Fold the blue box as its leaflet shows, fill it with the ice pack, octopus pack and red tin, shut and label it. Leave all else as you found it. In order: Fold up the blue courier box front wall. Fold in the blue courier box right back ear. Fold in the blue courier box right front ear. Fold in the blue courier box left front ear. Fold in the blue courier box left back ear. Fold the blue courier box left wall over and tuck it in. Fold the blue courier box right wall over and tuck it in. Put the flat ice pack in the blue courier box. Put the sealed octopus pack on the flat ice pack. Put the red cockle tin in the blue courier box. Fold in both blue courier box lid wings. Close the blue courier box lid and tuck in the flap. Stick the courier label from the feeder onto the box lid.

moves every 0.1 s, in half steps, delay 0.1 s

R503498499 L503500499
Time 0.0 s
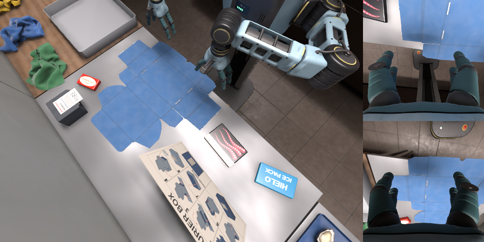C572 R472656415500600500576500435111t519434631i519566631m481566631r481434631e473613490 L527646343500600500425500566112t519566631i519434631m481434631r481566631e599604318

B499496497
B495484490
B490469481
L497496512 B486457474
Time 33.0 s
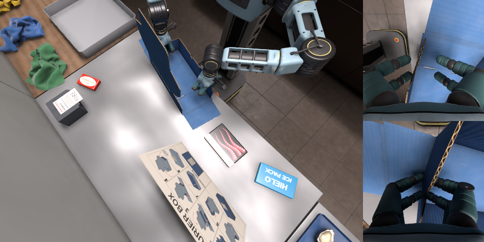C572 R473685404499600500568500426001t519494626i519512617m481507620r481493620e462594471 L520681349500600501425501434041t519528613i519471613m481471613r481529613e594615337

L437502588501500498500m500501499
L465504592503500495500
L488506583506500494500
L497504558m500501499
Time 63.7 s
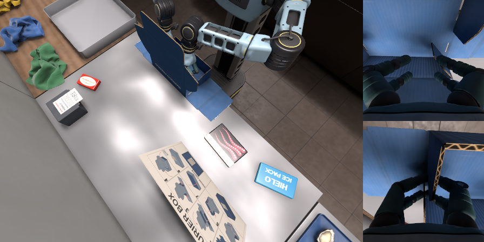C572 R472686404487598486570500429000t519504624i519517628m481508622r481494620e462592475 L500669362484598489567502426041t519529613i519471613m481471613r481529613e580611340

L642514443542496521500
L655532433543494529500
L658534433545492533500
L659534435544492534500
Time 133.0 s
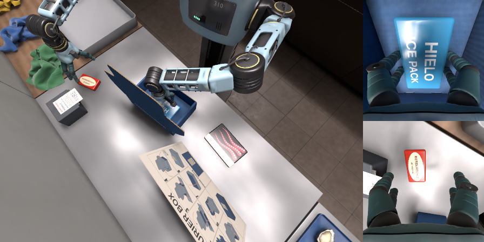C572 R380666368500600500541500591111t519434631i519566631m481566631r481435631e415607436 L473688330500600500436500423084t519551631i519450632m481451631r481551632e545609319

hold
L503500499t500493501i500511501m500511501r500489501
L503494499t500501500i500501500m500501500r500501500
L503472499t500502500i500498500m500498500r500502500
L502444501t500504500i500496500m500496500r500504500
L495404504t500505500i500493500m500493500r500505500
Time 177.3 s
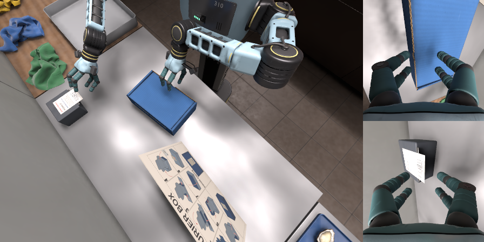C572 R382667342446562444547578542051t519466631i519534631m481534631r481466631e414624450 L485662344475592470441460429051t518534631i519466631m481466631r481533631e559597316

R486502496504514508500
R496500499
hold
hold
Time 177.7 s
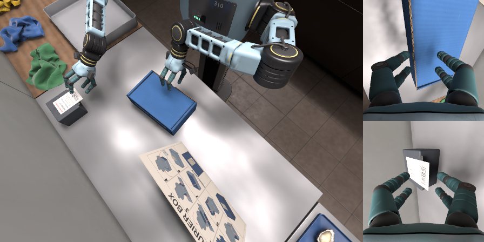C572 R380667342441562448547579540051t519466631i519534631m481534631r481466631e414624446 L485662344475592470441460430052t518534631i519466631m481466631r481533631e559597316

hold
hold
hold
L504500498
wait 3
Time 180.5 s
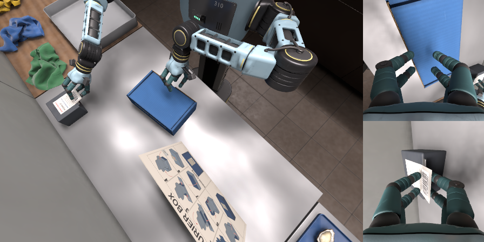C572 R374672337441562448546579541008t519490631i519514631m481512631r481486631e414626441 L488656337476595480416469455032t518524631i519476631m481476631r481523631e569597313

R505498503t500506500i500494500m500495500r500506500 L498488434502572479500t500499500i500501500m500501500r500500499
R505498503i500495500m500495500r500505500 L493494431502574479500m500497501r500504501
Ri500495500m500495500r500506500 L493496431502574479500
Rt500502499i500498499m500498499r500502499 L493496431502574479500
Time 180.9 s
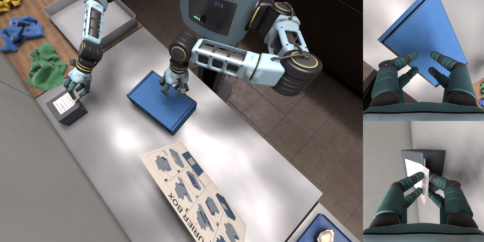C572 R374672337441562448546579541000t519494632i519510632m481508632r481491632e414626441 L487655327481598490402480491027t518522631i519479630m481479631r481521631e571601312

R503498502t500508496i500490495m500490495r500510495 L495496432501574481500
Rt500514492i500482490m500482489r500517490 L497498433501574481500
R503494502t500518490i500477487m500477486r500522487 L500498432501572481500e469508503
R502476501 L499498437501570481500e465506505
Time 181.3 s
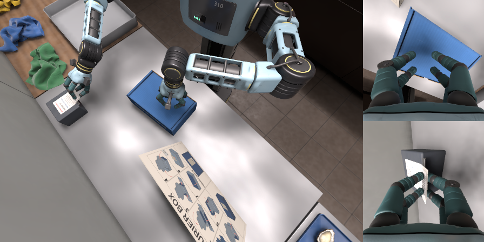C572 R374672337441562448546579541000t519495631i519507630m481506630r481494630e414626441 L486655316490599497405491530029t518523631i519478631m481478631r481523631e568603312

R498454499t500516491r500520489 L498498441501566481500e463502509
R496432495i500480488r500519489 L501498452500556486500
R493418493m500479488 L503498463501542488500
R489412491 L503498478500526493500
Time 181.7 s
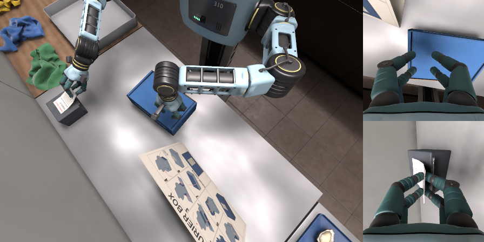C572 R373664336441562448546579541000t519496631i519506630m481505630r481494630e414624441 L485654308499600500419499559029t518523631i519478631m481477631r481523631e563603313

R488412489
R491410489 L501500496498506499500
R502412489499500502500e500470486
R539436495496498502500
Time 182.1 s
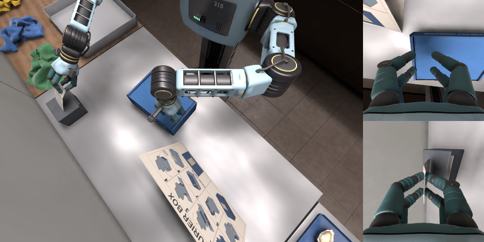C572 R371650334441562448546579541000t519496630i519507630m481505630r481494630e414620439 L485654306500600500423500563029t518523631i519478631m481477631r481523631e562603313

R581466501494496506500
R621492506493496507500
R645504510492494509500 L504498501
R658506509492494509500
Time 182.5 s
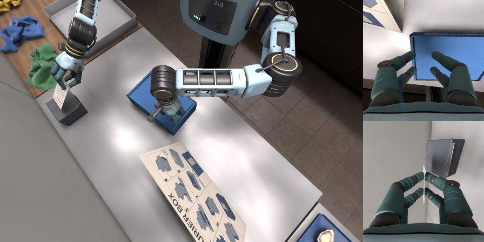C572 R386646335440558445543582539000t519496630i519507630m481505630r481494630e414619441 L485655306500600500423500564029t518523631i519478631m481477631r481523631e562603313

R662504510492492509500e501506488
R665504509490492508500e501504477
R665504509490492508500e505504457
R665504509491492506500e506508444
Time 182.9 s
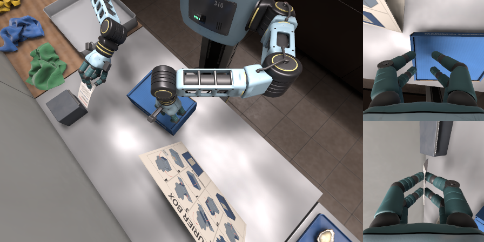C572 R411647336440552439537585536000t519496630i519507630m481505630r481494630e414620439 L485654306500600500423500564029t518523631i519478631m481477631r481523631e562603313

R665502509493494507500e508506426
R664504511492492509500
R665502509492492509500e523498397
R665502509490492508500e538470381
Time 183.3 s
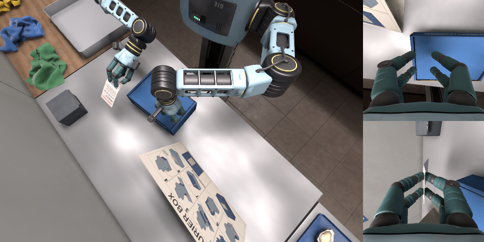C572 R437647337440546435532589534000t519496630i519507630m481505630r481494630e416621427 L485654306500600500423500564029t518523631i519478631m481477631r481523631e562604313

R665502509490494508500e553440367
R658502509492494509500e572422363
R646504511493494507500e588420371
R621502509494494508500e587430395
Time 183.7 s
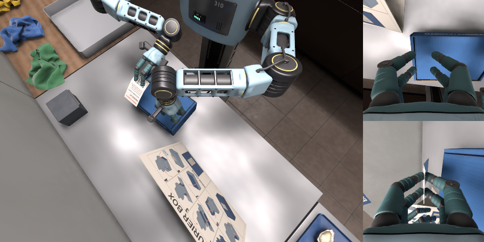C572 R462647338441540430527592530000t519496630i519507630m481505630r481494630e426611406 L486655306500600500423500564029t518523631i519478631m481477631r481523631e562603313

R591502508e576444423
R556500506498498503500e550466454
Re526482479
hold
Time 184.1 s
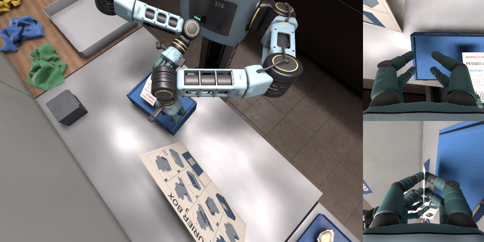C572 R473647338440537429524593529000t519496630i519507630m481505630r481494630e436604396 L486654306500600500423500564029t518523631i519478631m481477631r481523631e562603313

R503500502
hold
hold
hold
hold
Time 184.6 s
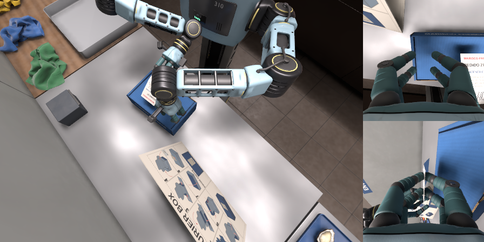C572 R474648338441538429524593529000t519496630i519507630m481505630r481494630e436604395 L486654306500600500423500564029t518523631i519478631m481477631r481523631e562603313

L499498504
hold
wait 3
R498508496506498499500
R492518490511496498500e497488508
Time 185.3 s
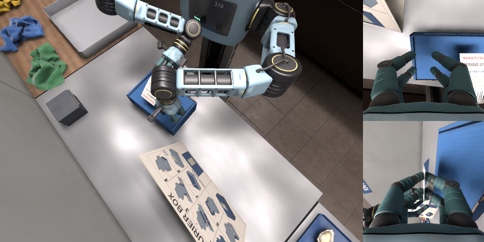C572 R474648338441538429524593529000t519496630i519507630m481505630r481494630e436604395 L485654306500600500423500564029t518523631i519478631m481477631r481523631e562603313

R489528483516496498500e500476507
R488530482517496497500e502470508
R495534489514496497500e512472501
R503536502512496496500e517470497 L499500504
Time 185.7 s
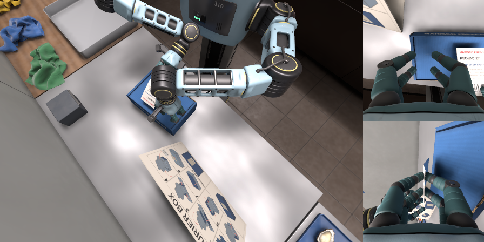C572 R472652336443544431524590537000t519496630i519507630m481505630r481494630e436600396 L485654306500600500423500564029t518523631i519478631m481478631r481523631e562603313

R510534514511498495500e518472495 L486504517
R514532519512500493500e513482494 L471508533
R516530520514500490500 L451514552
R512528518515500488500 L435516565
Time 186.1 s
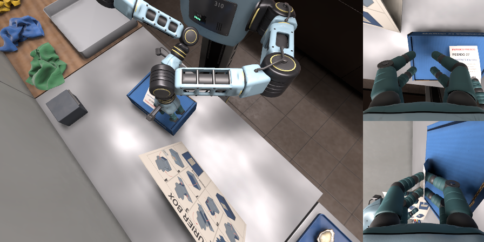C572 R473658337445549433526587542000t519496630i519507630m481505630r481494630e439597395 L483655309500600500423500564029t518523631i519478631m481477631r481523631e558603314

R510526514515500488500 L427518574
R508526513513500487500 L426518575
R508524513512500489500 L431518571
R508524510512500489500 L441520564
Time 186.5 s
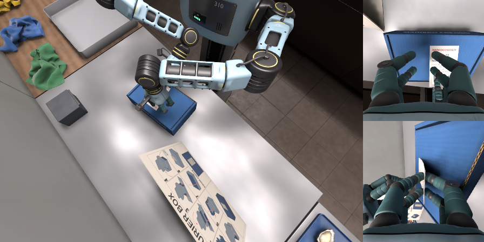C572 R475662339448558437532581549000t519496630i519507630m481505630r481494630e438599395 L471658319501600500423501564029t518523631i519478631m481478631r481523631e546605319

R506518506511500491500 L456524548
R500512500511500491500 L473530530
L488536514
L499540504
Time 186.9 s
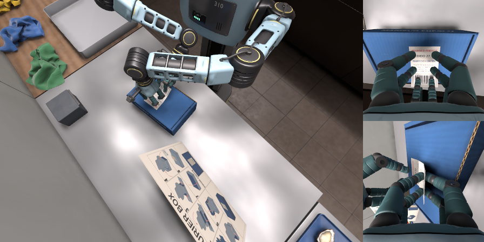C572 R475665340451564441536576554000t519496630i519507630m481505630r481494630e436600396 L464662327501600500423501564029t518523631i519478631m481478631r481523631e540607323

L502542501
L504538501
L503528502
hold
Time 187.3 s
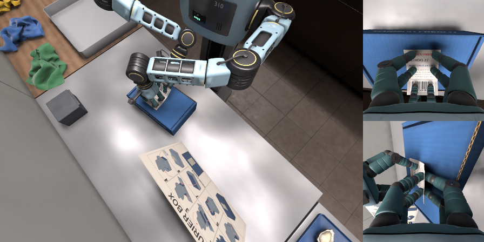C572 R475666340452566442537575555000t519496630i519507630m481505630r481494630e436600397 L464668327500600500423500564029t518523631i519478631m481477631r481522631e541609322

hold
Lr500501501
hold
Lm500499501
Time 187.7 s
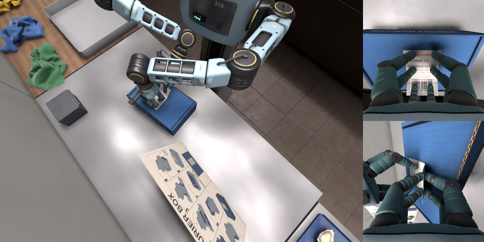C572 R475666340452566442537575555000t519496630i519507630m481505630r481494630e436601397 L464668327500600500423500564029t519523631i519478631m481477630r481522630e540609322

Rt500512494i500485493m500484492r500514493
R503494502503500499500t500504498i500495498m500494498r500505498 Lr500502501
R505492503504500498500t500499500i500501500m500501500r500499500 Li500499501
R506494506509500494500t500497500i500503500m500503500r500497500 Lm500499502r500502502
R507496507514500490500t500495500i500505500m500505500r500495500
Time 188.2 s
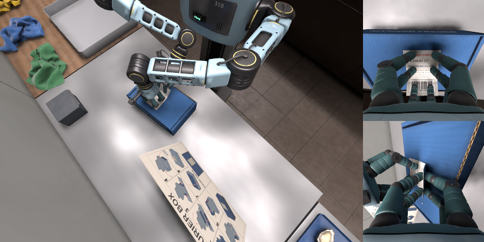C572 R475666340453567443537574556000t519495631i519509631m481507631r481493631e435600397 L464668327500600500423500564029t519523631i519477631m481477630r481522630e541609322

R508498510520500484500t500491500i500506499m500508500r500492500 Lt500501500
R508498513522500481500i500506498m500506500r500494500
R510498514523500480500i500505498 Li500498500r500503501
R511498517525500481500i500505498
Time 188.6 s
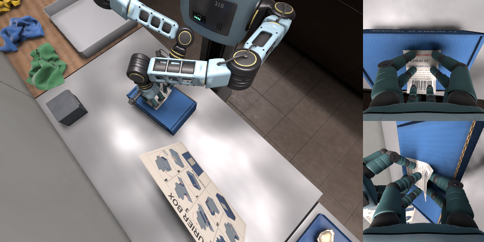C572 R476666341459576449543565562012t519487631i519516631m481514631r481486631e433601399 L464668327500600500423500564028t519523631i519478631m481478631r481523631e541609322

R510500514525500481500 Lm500497501
R510500514526500479500i500504500 L501516498m500496501
R512500515526500479500 Li500497501
R512500518525502481500i500506501e493502507
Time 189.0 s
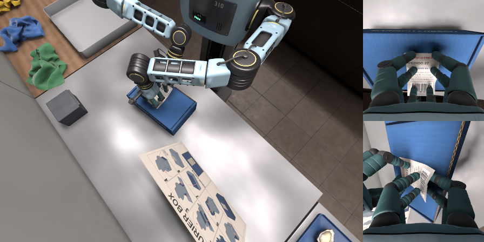C572 R478666342468585459549552570012t519486631i519514629m481514631r481485631e431602402 L464668327500600500423500564029t518523631i519478631m481479631r481523631e540610322

R509498511519502486500i500501501 Lm500496501
Ri500497501r500500501 Lm500496501
Ri500495501 Lt501501501m500495501
R500500500
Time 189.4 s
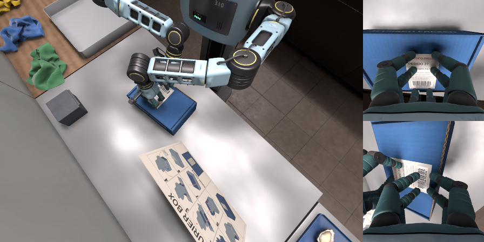C572 R479666345474591468553541574015t519486631i519517631m481514631r481485631e430602402 L464668327500600500423500564029t518523631i519477631m481478631r481523631e540609322

Li500497502
Lm500495501
Lt500502501
hold
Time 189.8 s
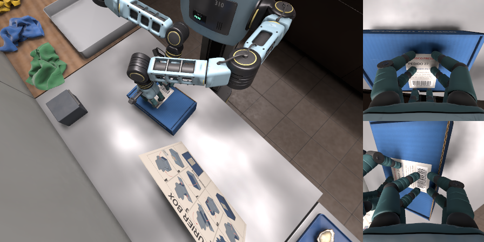C572 R479666345474591469553541575012t519486631i519514631m481514631r481485631e430602402 L464668327499600499423500564029t519523631i519478631m481476631r481523631e540609322

R499502497
R498502496
Lt500502501
Li500496501
Lm500497500
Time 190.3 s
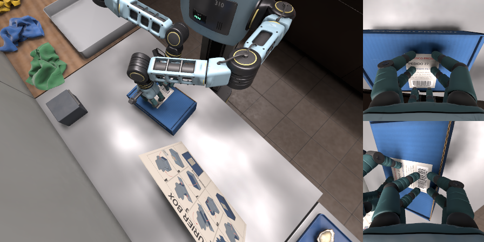C572 R479666344474591469553541575012t519486631i519514631m481514631r481485631e430603402 L464668327499600499423500564029t519523631i519477631m481475631r481523631e540609322

hold
Lm500498500
hold
R508498510 L501504498t500503501i500496502
R523492527 L501482496m500500501
R542470545497500501500 L506472502i500495502m500501500r500502500
R563440557494500506500 L516476516m500502500r500500499
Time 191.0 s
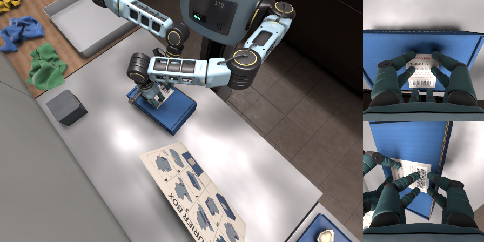C572 R481666346474591469553541575012t519486631i519514631m481514631r481485631e431602402 L464667327500600500423500564033t518524632i519476632m481474632r481524632e541609322

R546422567493500507500 L522494524t500499499i500501499r500499499
R500422575493500507500 L518516519t500498499i500503498
R442438572 L508528510r500499500
R393458563500500500500 L499528502i500502499
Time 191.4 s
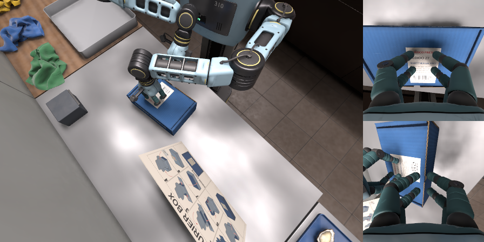C572 R486655356471589465551545573012t519486631i519514631m481514631r481485631e430596406 L467667329500600500423500564032t518524631i519476631m481476631r481524631e542608321

R366468550504500498500 L497520501
R356472536507500497500e430530658
R354472532507500497500e449534659 L496502495m500501499
R355474537507500497500e466536658 L492480487
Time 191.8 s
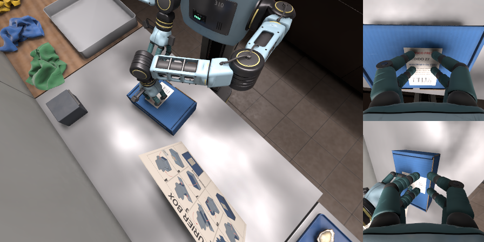C572 R466649364473590466552544573012t519486631i519514631m481514631r481485631e418599430 L466668329500600499423500564031t518522630i519476631m481476631r481523631e542609321

R371476546 L504470505t500501501i500502501m500502500
R396480548504502498500 L537472546m500501500
R432484541 L556490567
R465490527 L549516552
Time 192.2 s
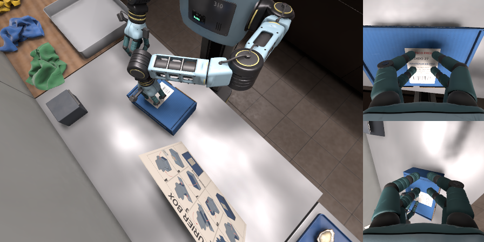C572 R446646370475591468553541574012t519486631i519514631m481514631r481485631e416605451 L468665332500600499423500564030t518524631i519477631m481477631r481523631e545607320

L528530526
L510532507i500500499
L502522501
hold
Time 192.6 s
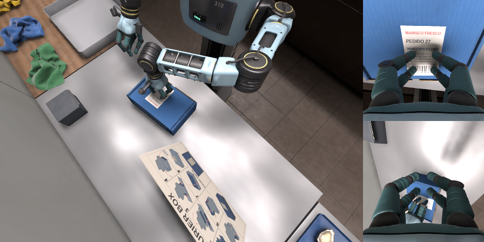C572 R443645373474591468553541574012t519486631i519514631m481514631r481485631e416606453 L472668337500600499423500564030t518523631i519477631m481477631r481523631e546608319

L501500498
L497480493
L505470503
L524472526
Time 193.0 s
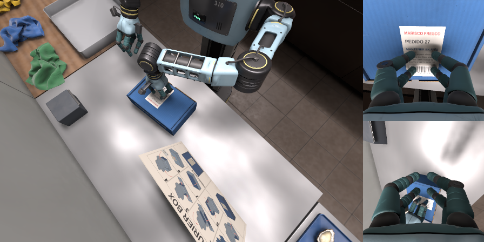C572 R442645373474591469553540574012t519486631i519514631m481514631r481485631e416606453 L472667336500600500423500564030t518523631i519477631m481477631r481523631e546607319

L535492538
L528516531
L514530514
L505530503e498510499
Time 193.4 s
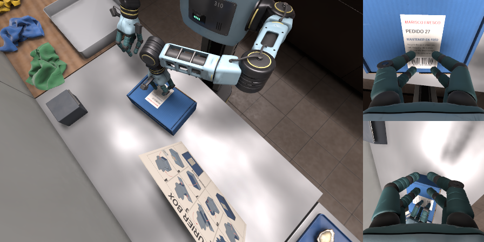C572 R443645373474591468553541574012t519486631i519514631m481514631r481485631e416606453 L475666341500600499423500564030t518523631i519477631m481477631r481523631e548607318

L502520501e497504501
Le500502500
L502496501
L498472503
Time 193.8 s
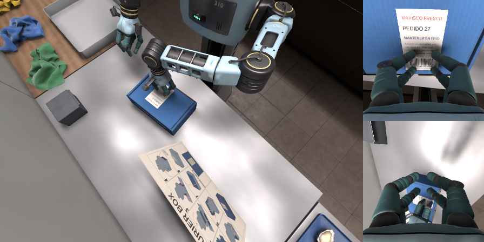C572 R443645373474591468553541574012t519486631i519514631m481514631r481485631e416606453 L475669341499600499423500564029t519522631i519477631m481477631r481523631e548607318

L508448496i500500501
L529426481
L561426459
L590436437
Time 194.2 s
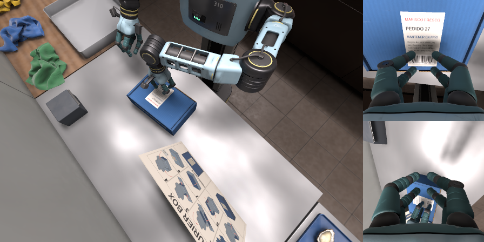C572 R442645373474591469553541574012t519486631i519514631m481514631r481485631e416606453 L477661339500600500423500564030t518523631i519477631m481477631r481523631e552603317

L609446424
L616448416
L615450418e620484482
L609450424e610488490
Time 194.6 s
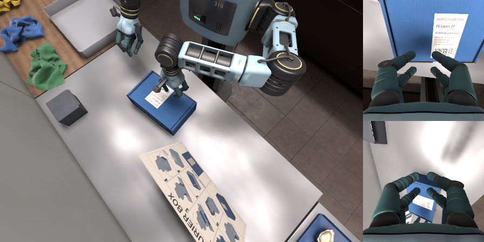C572 R443645373474591468553541574012t519486631i519514631m481514631r481485631e416606453 L493652328499600500423500564030t518523631i519477632m481477631r481523631e570601312

L597456435
L579464447
L556476463
hold
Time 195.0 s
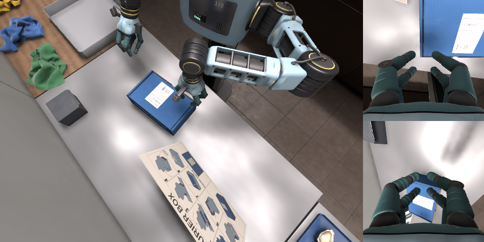C572 R443645373474591468553541574012t519486631i519514631m481514631r481485631e416606453 L507645317499600500423500564030t518523631i519477632m481477631r481523631e584600311

hold
hold
hold
hold
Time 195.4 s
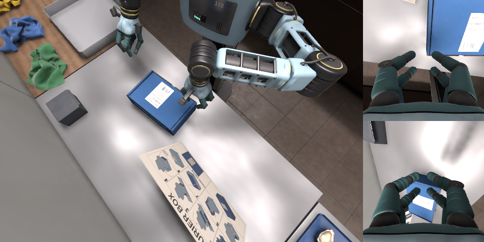C572 R443645373474591469553541574012t519486631i519514631m481514631r481485631e416606453 L510644315500600500423500564030t518523631i519477632m481477631r481523631e585600311

hold
hold
R503498502
hold
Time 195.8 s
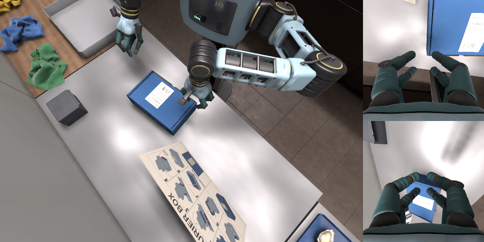C572 R443645373474591469553541574012t519486631i519514631m481514631r481485631e416606453 L510644315500600500423500564030t518523631i519477632m481477631r481523631e585600311

hold
hold
